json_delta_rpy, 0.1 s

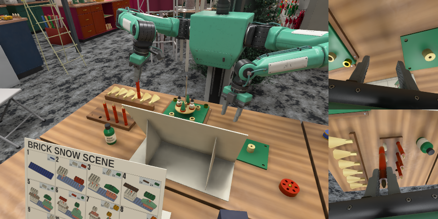R 666 -170 253, 6 -26 -96, 97 24 0, 14. L 544 235 111, 16 -7 -98, 38 93 -1, 54. Base. Camera 1243 337 606, -69 -44 -57, -52 85 -3

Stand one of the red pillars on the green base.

{"right": {"position": {"x": -10.0, "y": 25.8, "z": -6.0}, "rotation": {"roll": 0.1, "pitch": 0.0, "yaw": -0.3}, "grip": 0.00}, "left": {"position": {"x": 11.9, "y": 24.7, "z": -5.9}, "rotation": {"roll": 0.6, "pitch": 1.9, "yaw": 0.0}}}
